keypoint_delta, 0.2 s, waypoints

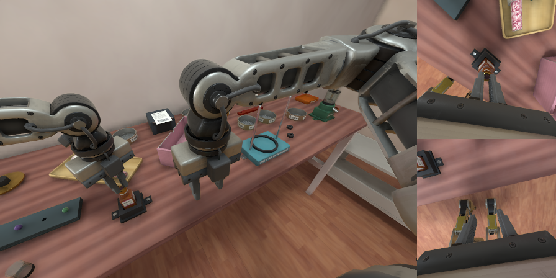R -2 276 190, 0 100 0, 87 0 49, 43. L -232 337 238, 0 100 1, 54 -1 84, 12. Base. Camera 449, 0 61 79, 100 0 0

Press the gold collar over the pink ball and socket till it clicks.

R499501503500499498500499498 L499519501504500502499500494 B500500500
